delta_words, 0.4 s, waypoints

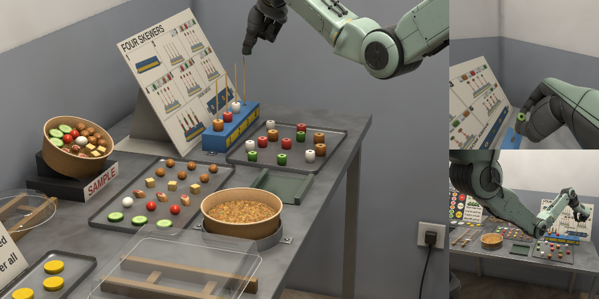R 51 469 1840, -40 91 14, 35 1 94, 6, tips 20 38 148, 22 72 150, 8 54 76, -14 52 68. Base. Camera 672, -1 38 93, 100 2 0

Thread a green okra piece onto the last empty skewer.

R left 12 down 18 away 5 tipaway 0 close 6t503515496i502485495m500499501r500499501 B500500500
